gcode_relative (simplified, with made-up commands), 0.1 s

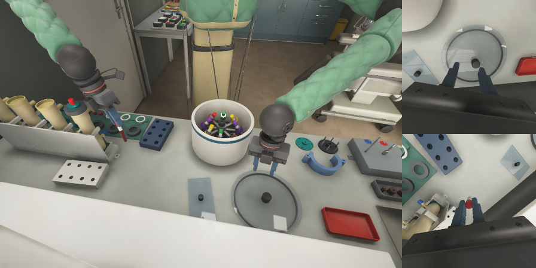R 649 -437 1003, 7 21 -97, 66 73 21, 15. L 810 49 894, 9 6 -99, 50 86 10, 44. Base. Camera 1141 -199 1429, -69 7 -72, 9 100 1

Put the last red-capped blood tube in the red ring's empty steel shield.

T1 G91 G1 X-5.3 Y22.8 Z2.9 A0.9 B-1.2 C-0.1 S0.0
T2 G91 G1 X13.5 Y5.7 Z-15.8 A-0.5 B1.2 C0.0 S43.6
